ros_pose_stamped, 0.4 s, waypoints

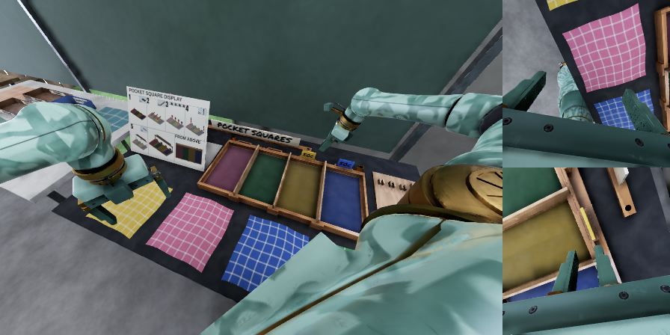R 384 -588 934, 28 13 -95, 41 -91 -1, 24. L 440 52 1032, 0 0 -100, 0 -100 0, 110. Base. Head -35 48. Camera 125 -46 1387, 55 -38 -74, -58 -82 0
right_pose: {position: {x: 0.3842, y: -0.5880, z: 0.9344}, orientation: {x: -0.966, y: -0.206, z: -0.151, w: 0.036}}
right_gripper: {position: 0.0243}
left_pose: {position: {x: 0.4399, y: 0.0521, z: 1.0318}, orientation: {x: 1.000, y: 0.001, z: -0.001, w: 0.000}}
left_gripper: {position: 0.1100}
base: {forward: 0.0000, left: 0.0000, turn_left: 0.000}
head: {pan: -0.613, tilt: 0.839}

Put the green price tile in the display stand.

right_pose: {position: {x: 0.2501, y: -0.6217, z: 0.9374}, orientation: {x: -0.993, y: 0.024, z: -0.115, w: 0.007}}
left_pose: {position: {x: 0.4398, y: 0.0522, z: 1.0319}, orientation: {x: 1.000, y: 0.001, z: 0.000, w: 0.000}}
base: {forward: 0.0001, left: 0.0000, turn_left: 0.000}
